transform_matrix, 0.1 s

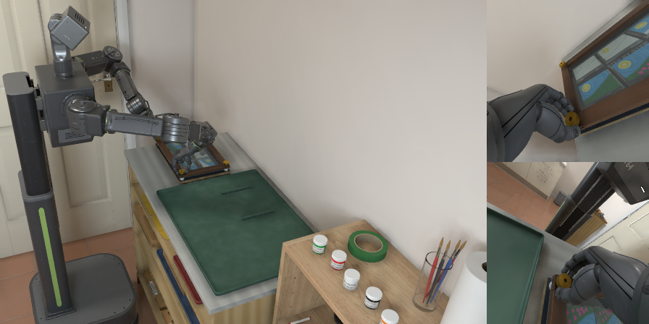R 441 -151 896, 0 0 -100, -91 42 0, 23, tips 13 20 104, 19 56 105, 5 56 105, -8 34 56, -18 33 50. L 444 159 896, 0 0 -100, -97 -23 0, 24, tips 13 -20 104, 20 -57 105, 5 -56 105, -8 -34 55, -18 -33 50. Base. Camera -143 -1773 2000, 40 75 -52, 90 -44 6
right matrix: -0.422 -0.906 -0.004 0.441 -0.907 0.422 0.000 -0.151 0.001 0.004 -1.000 0.896; gripper: 0.023; thumb: 0.013 0.020 0.104; index: 0.019 0.056 0.105; middle: 0.005 0.056 0.105; ring: -0.008 0.034 0.056; little: -0.018 0.033 0.050
left matrix: 0.233 -0.973 0.002 0.444 -0.973 -0.233 -0.002 0.159 0.002 -0.002 -1.000 0.896; gripper: 0.024; thumb: 0.013 -0.020 0.104; index: 0.020 -0.057 0.105; middle: 0.005 -0.056 0.105; ring: -0.008 -0.034 0.055; little: -0.018 -0.033 0.050
base: 0.000 0.000 0.000

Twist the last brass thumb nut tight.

right matrix: -0.556 -0.831 -0.005 0.440 -0.831 0.556 0.000 -0.151 0.003 0.005 -1.000 0.896; gripper: 0.011; thumb: 0.014 0.034 0.100; index: 0.019 0.051 0.103; middle: 0.005 0.050 0.102; ring: -0.008 0.034 0.054; little: -0.018 0.033 0.049
left matrix: 0.081 -0.997 0.001 0.444 -0.997 -0.081 -0.002 0.159 0.002 -0.001 -1.000 0.896; gripper: 0.021; thumb: 0.013 -0.025 0.103; index: 0.020 -0.056 0.105; middle: 0.005 -0.054 0.105; ring: -0.008 -0.034 0.054
